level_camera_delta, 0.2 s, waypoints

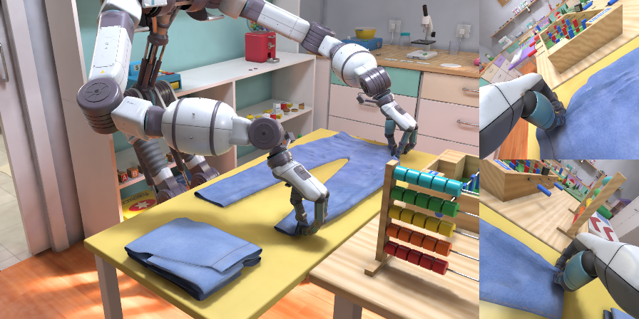R 156 608 1017, -1 100 0, 75 1 -66, 0, tips 23 51 151, 30 70 154, 6 66 153. L 528 607 1489, 0 100 0, -76 0 65, 0, tips 22 -47 154, 31 -63 155, 6 -59 153. Base. Camera 635, -1 39 92, 100 2 0

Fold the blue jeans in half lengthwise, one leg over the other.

R498484503t502523490i499480492m501494497 L498484502500500500500t504467486i497524489m501507496 B500500500
